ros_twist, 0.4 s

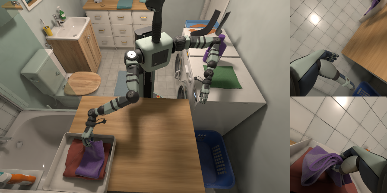R 442 -689 922, 60 -17 -78, 52 -67 54, 7, tips 12 28 106, 17 47 106, 3 47 106, -11 40 103. L 506 159 960, 32 -30 -90, -65 63 -43, 81, tips 12 10 103, 18 -89 104, 3 -89 106, -10 -90 102. Base. Camera 836 -495 1821, -52 27 -81, 46 89 0

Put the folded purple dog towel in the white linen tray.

right_twist: {linear: {x: -0.017, y: -0.005, z: -0.016}, angular: {x: -0.11, y: 0.24, z: 0.10}}
right_gripper: {position: 0.000}
right_thumb: {thumb_x: 0.000, thumb_y: 0.000, thumb_z: 0.000}
right_index: {index_x: 0.000, index_y: 0.000, index_z: 0.000}
right_middle: {middle_x: 0.000, middle_y: 0.000, middle_z: 0.000}
right_ring: {ring_x: 0.000, ring_y: 0.000, ring_z: 0.000}
left_twist: {linear: {x: 0.000, y: 0.000, z: 0.000}, angular: {x: 0.00, y: 0.00, z: 0.00}}
left_gripper: {position: 0.081}
left_thumb: {thumb_x: 0.000, thumb_y: 0.000, thumb_z: 0.000}
left_index: {index_x: 0.000, index_y: 0.000, index_z: 0.000}
left_middle: {middle_x: 0.000, middle_y: 0.000, middle_z: 0.000}
left_ring: {ring_x: 0.000, ring_y: 0.000, ring_z: 0.000}
cmd_vel: {linear: {x: 0.000, y: 0.000}, angular: {z: 0.000}}
